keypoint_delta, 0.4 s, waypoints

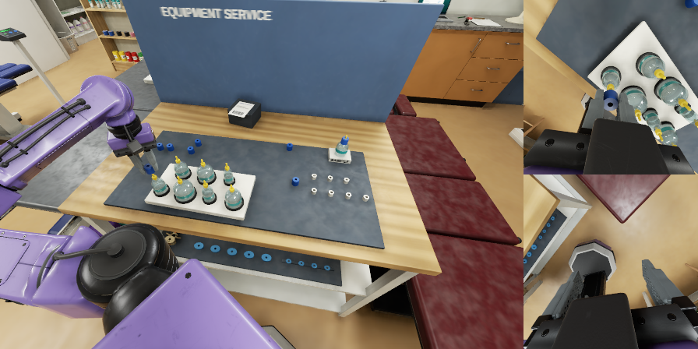R 456 357 -10, 0 100 0, 71 0 -71, 94. L -322 426 417, 0 100 0, 91 0 42, 23. Base. Head 41 48. Camera 570, 0 74 67, 100 0 0

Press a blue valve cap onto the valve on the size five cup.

R500500500 L500538500479499491520499510 B500500500
